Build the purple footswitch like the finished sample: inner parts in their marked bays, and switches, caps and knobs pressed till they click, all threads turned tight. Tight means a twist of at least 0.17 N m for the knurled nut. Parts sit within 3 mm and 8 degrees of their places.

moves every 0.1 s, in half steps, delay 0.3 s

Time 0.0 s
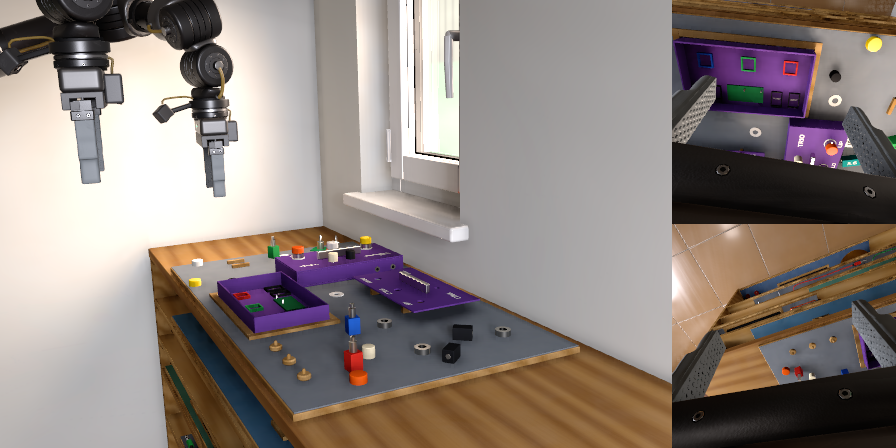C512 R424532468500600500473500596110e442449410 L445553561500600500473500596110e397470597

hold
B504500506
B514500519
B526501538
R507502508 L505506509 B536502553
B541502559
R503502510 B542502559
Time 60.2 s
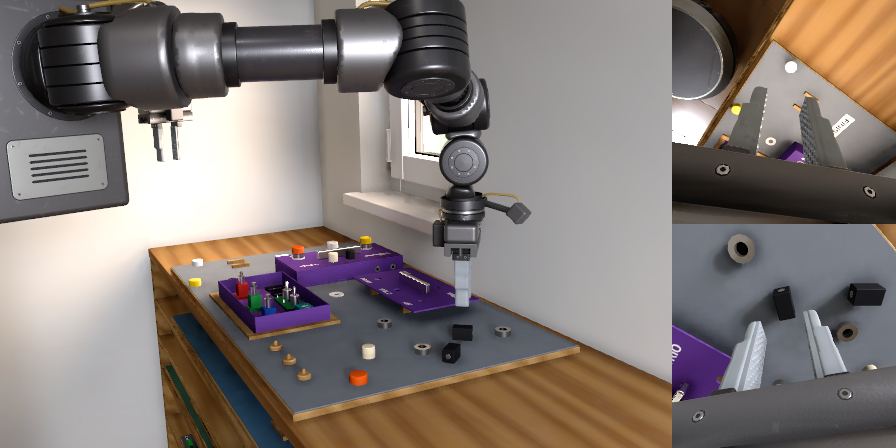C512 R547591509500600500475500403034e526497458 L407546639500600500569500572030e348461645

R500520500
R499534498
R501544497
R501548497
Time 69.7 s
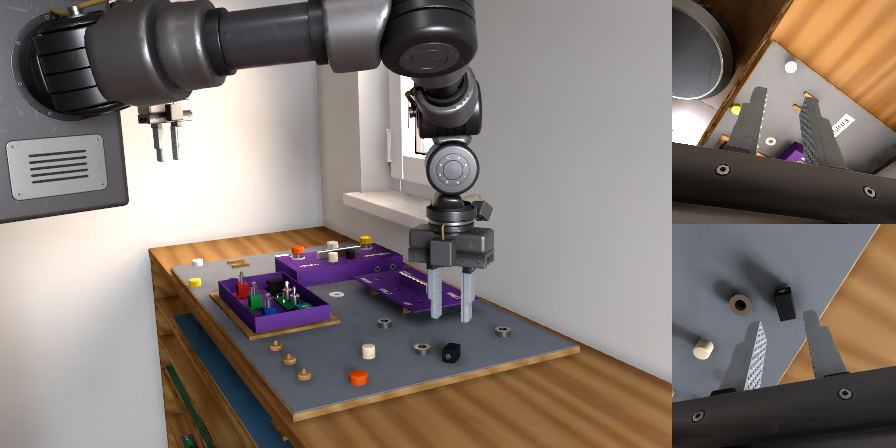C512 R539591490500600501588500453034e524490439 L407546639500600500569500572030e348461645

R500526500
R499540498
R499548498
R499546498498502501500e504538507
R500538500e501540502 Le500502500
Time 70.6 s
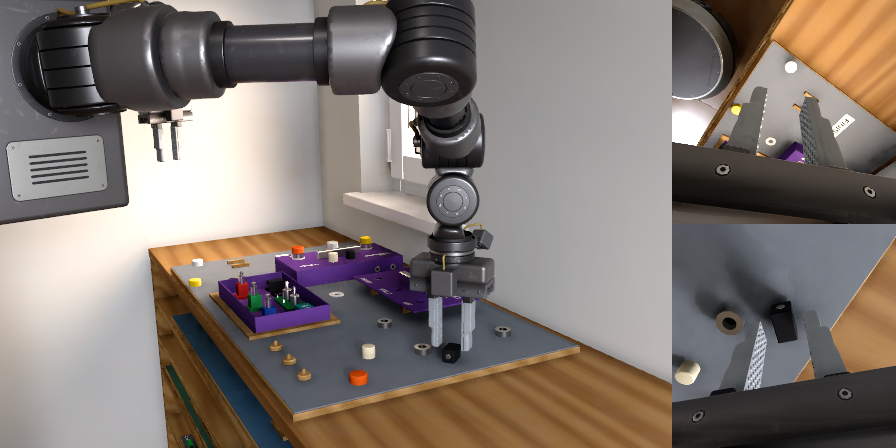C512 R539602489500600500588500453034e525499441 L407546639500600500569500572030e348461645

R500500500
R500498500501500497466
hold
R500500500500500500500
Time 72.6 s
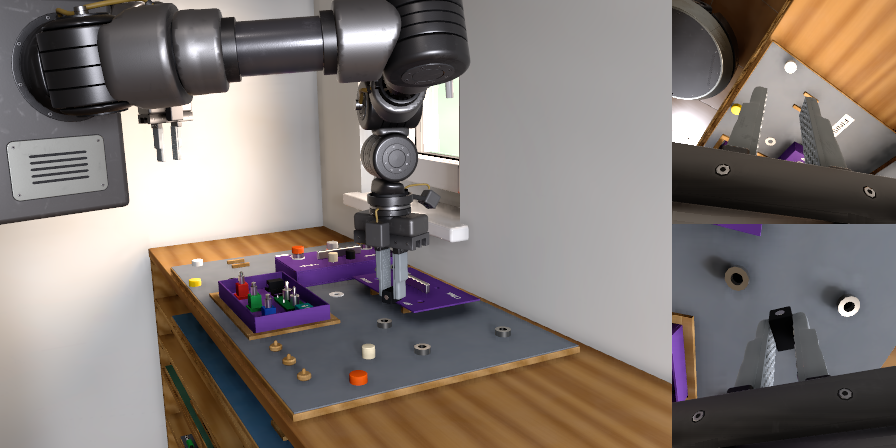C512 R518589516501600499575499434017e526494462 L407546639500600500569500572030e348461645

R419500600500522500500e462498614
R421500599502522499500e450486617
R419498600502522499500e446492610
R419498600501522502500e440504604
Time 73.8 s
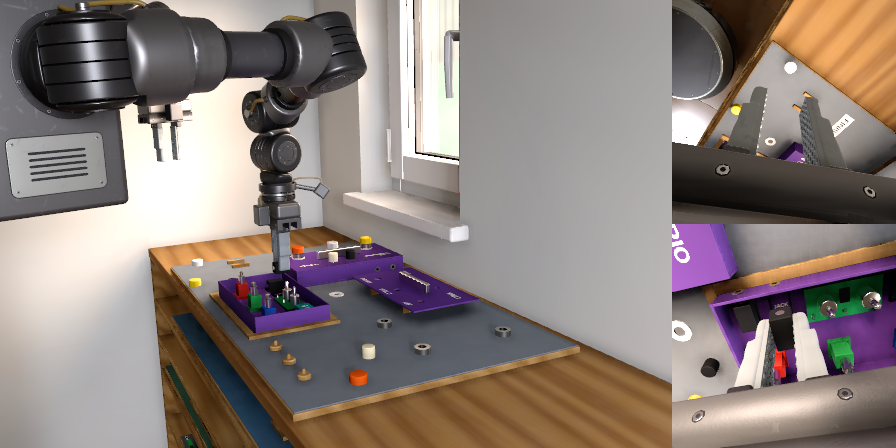C512 R471593571500600499541499409017e497496523 L407546639500600500569500572030e348461645

hold
R497514499509500508500
R496530498518500515500
R500534496516500512500
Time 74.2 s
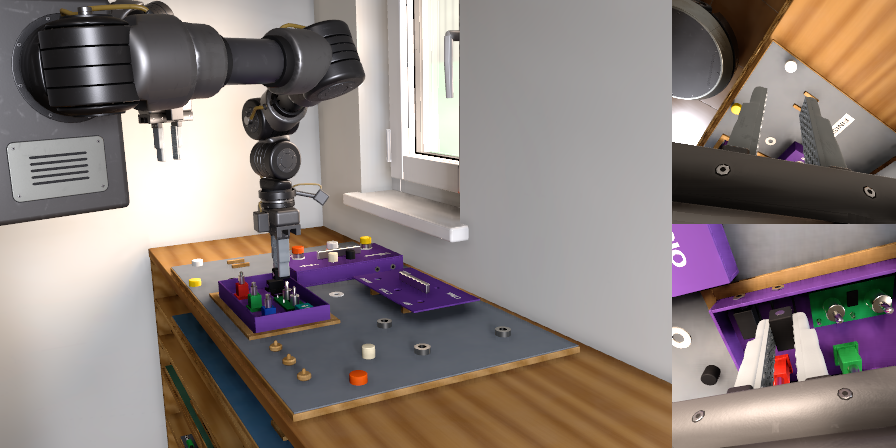C512 R472595572500600500540500408017e497498524 L407546639500600500569500572030e348461645

R501526497509500504500
R500518500504500500500
R497512502
R496506498
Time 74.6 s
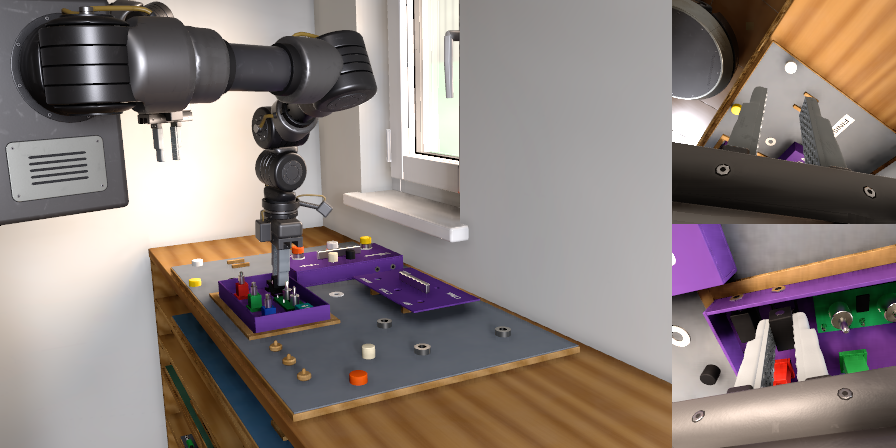C512 R471600571493599509540511409017e502504518 L407546639500600500569500572030e348461645

R496504493497500502500
R497510495484498505500
R498514497472498504500
R496514498479500503500
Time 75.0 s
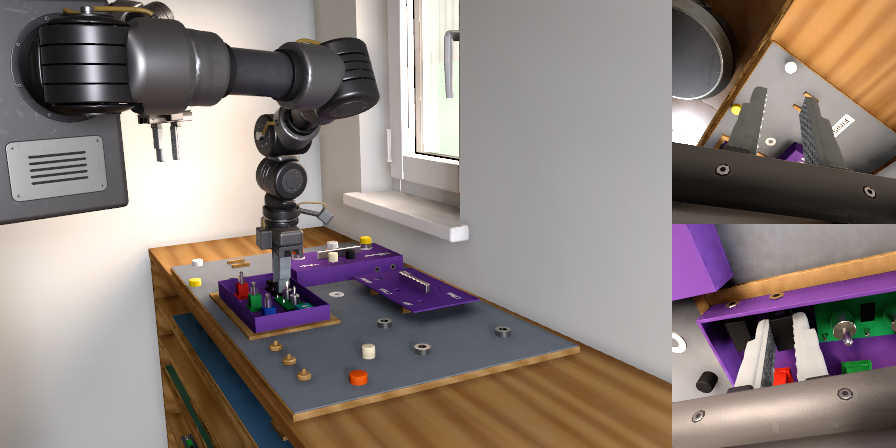C512 R471602571494599510540512409017e503505517 L407546639500600500569500572030e348461645

R498516497489500502500
hold
hold
hold
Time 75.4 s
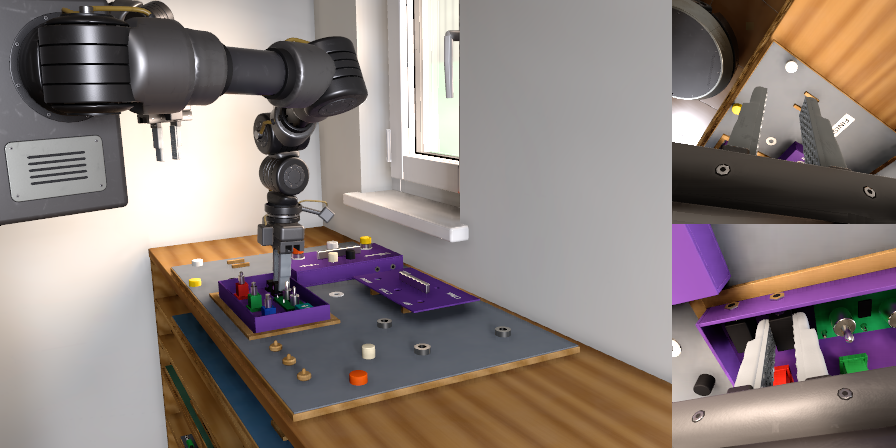C512 R471602571493600499540502408017e498505522 L406546639500600500569500572030e348461645

R498510497
R500504496
R501502497
hold
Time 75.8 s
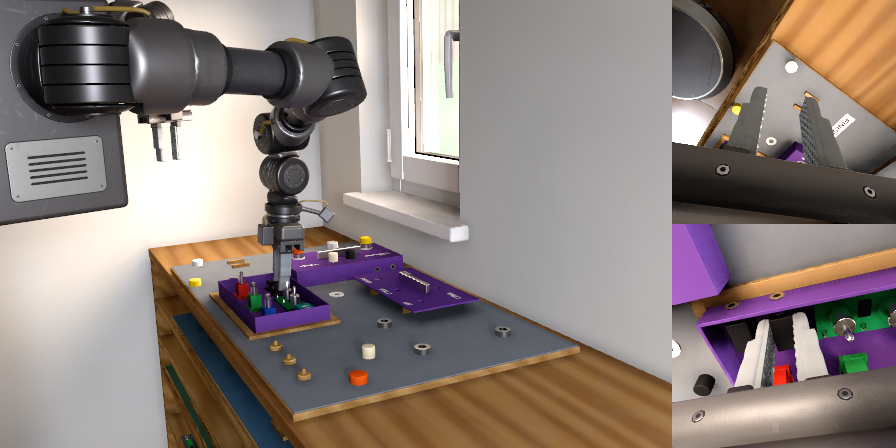C512 R471602571493600499540502408017e498505523 L407546639500600500569500572030e348461645

R500502500
hold
R498502501
hold
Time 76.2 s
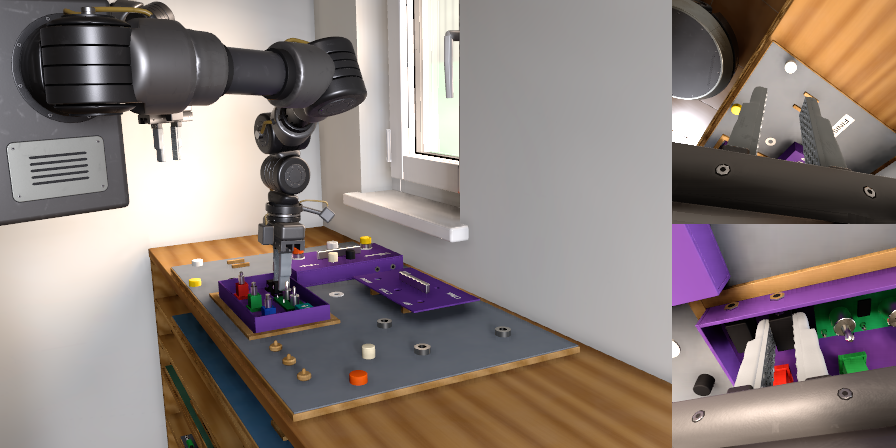C512 R471602571492600498540501408017e498505523 L407546639500600500569500572030e348461645

R496502500
hold
R496502498
hold
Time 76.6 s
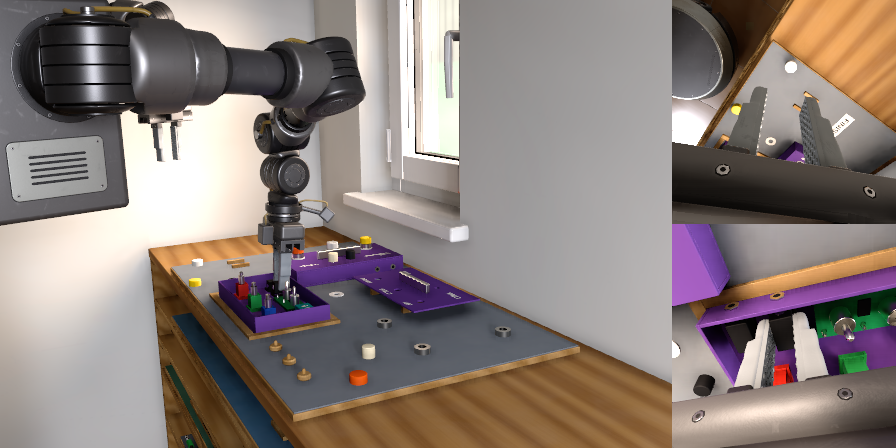C512 R471602572492600498540501408017e497505523 L407546639500600500569500572030e348461645

R500502496
hold
R502502496
R503502498
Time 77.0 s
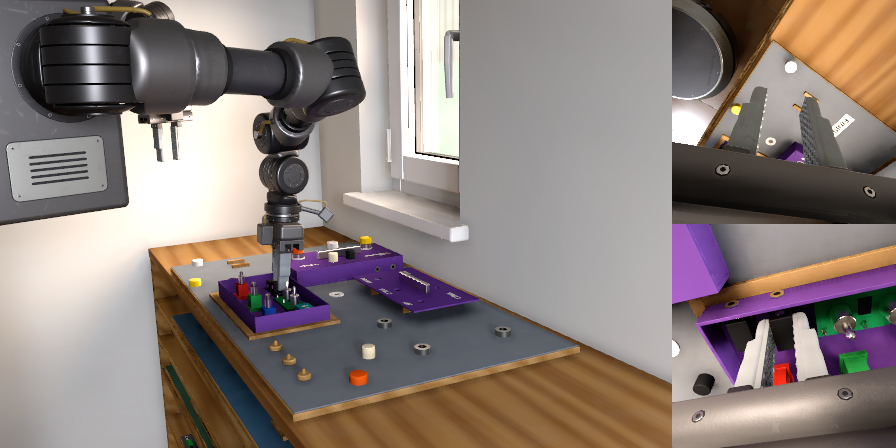C512 R471602571492600498540501408017e497505523 L407546639500600500569500572030e348461645

hold
R499500503
hold
hold
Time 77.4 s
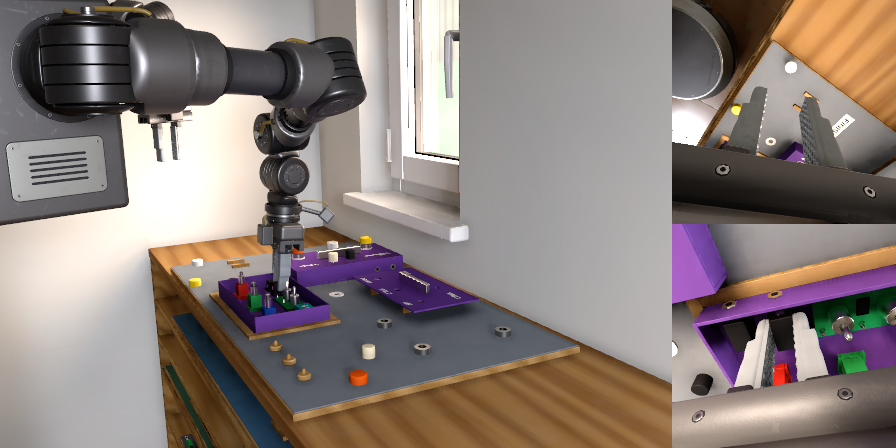C512 R471602571492600498540501408017e498505523 L407546639500600500569500572030e348461645

hold
R500508500
R498514501
hold
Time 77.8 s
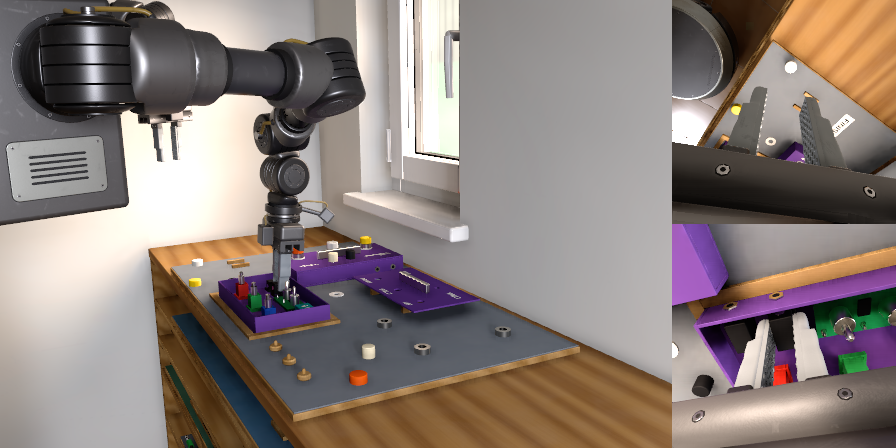C512 R471602571492600497540501408017e497505523 L407546639500600500569500572030e348461645

hold
hold
R497500499
R497484499
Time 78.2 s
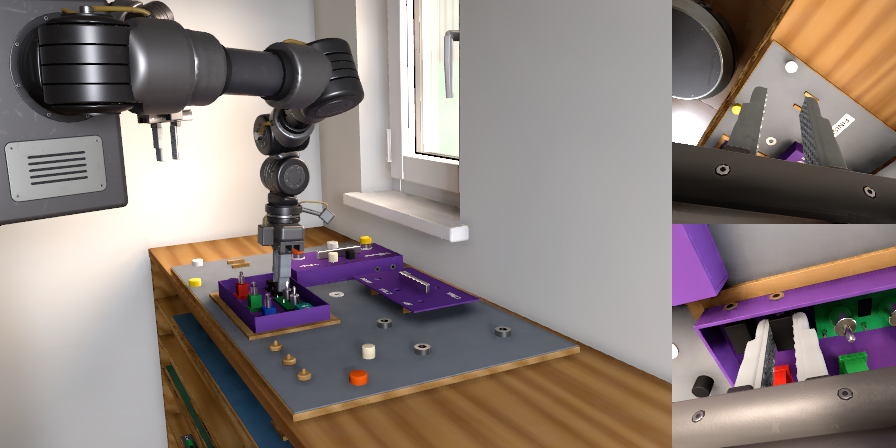C512 R471602571492600497540501408017e497505523 L407546639500600500569500572030e348461645

R500470500
R500462500
R499470498
R500480500
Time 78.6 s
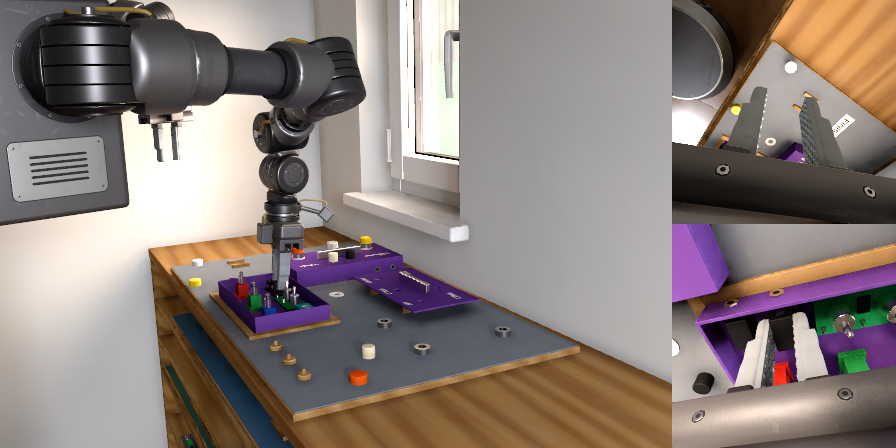C512 R471601571492600498540501408017e497505523 L407546639500600500569500572030e348461645

R502492499
hold
hold
hold
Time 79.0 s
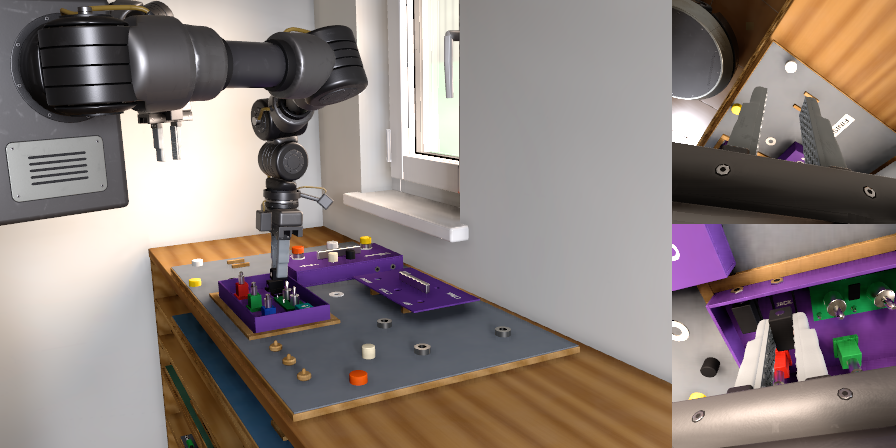C512 R471595571492600498540501408017e498500522 L407546639500600500569500572030e348461645

R503514501515500489500
R504530502526502481500
R502534499523502484500
R500526500513500495500e507514492
R500518500506500499500
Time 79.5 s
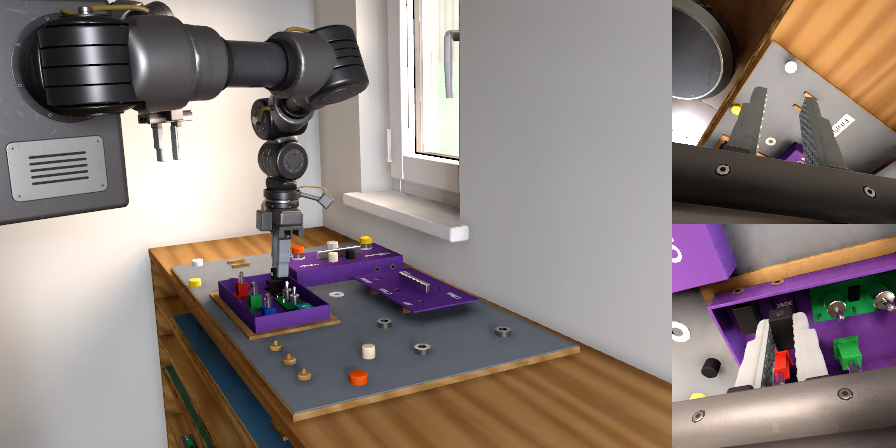C512 R471596572494600501540503408017e499501521 L407546639500600500569500572030e348461645

R499512498
R497508495498500501500
R499506494494500501500
R500510496485500502500
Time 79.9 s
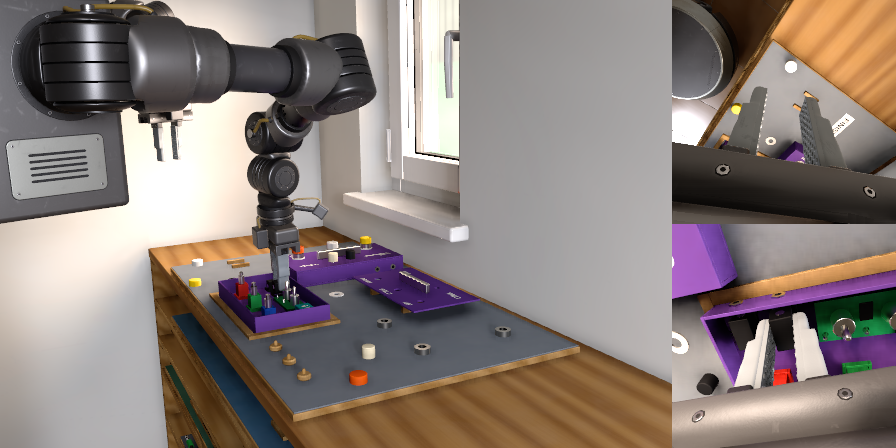C512 R471602572501599512540511409017e501504519 L407546639500600500569500572030e348461645

R500512500476500502500
R498508501480500502500
hold
hold
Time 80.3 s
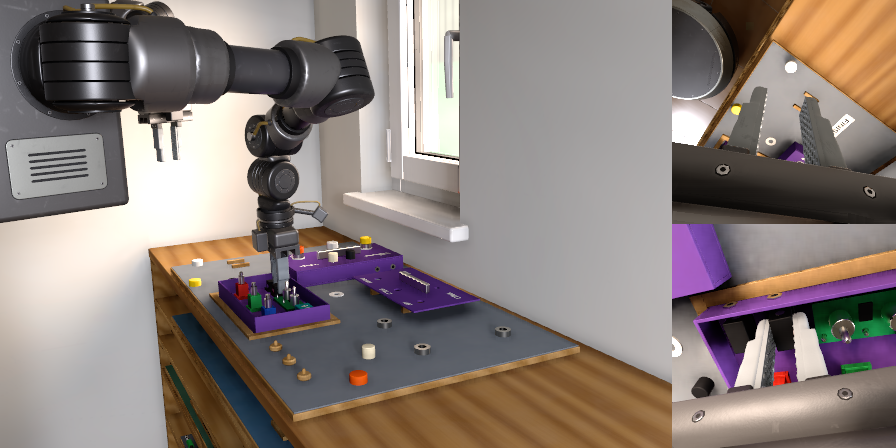C512 R471603571500600508540507409017e500505521 L407546639500600500569500572030e348461645

hold
R502500499500500500500
hold
hold
